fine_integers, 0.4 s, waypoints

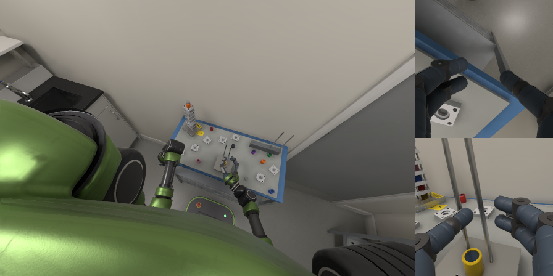R 419 4 113, 92 38 0, 38 -92 0, 23, tips 0 -21 146, 12 20 147, -12 19 147. L 283 339 58, 0 0 -100, -50 87 0, 35, tips 0 27 145, 12 -25 147, -12 -25 147. Base. Camera 93 23 910, 46 17 -87, 34 -94 0
41932,446,11298,-20113,-3957,-20026,2293,0,-2058,14592,1152,1975,14701,-1151,1915,14664,28300,33939,5848,8075,-30359,35,3488,0,2654,14520,1152,-2543,14652,-1151,-2544,14653,0,0,0

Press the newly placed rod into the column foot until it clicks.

41984,460,11956,-20114,-3957,-20024,2386,0,-2103,14589,1152,2044,14699,-1152,1955,14661,28311,33940,5846,8073,-30351,32,3545,0,2661,14482,1151,-2542,14719,-1151,-2542,14719,0,-1,-2
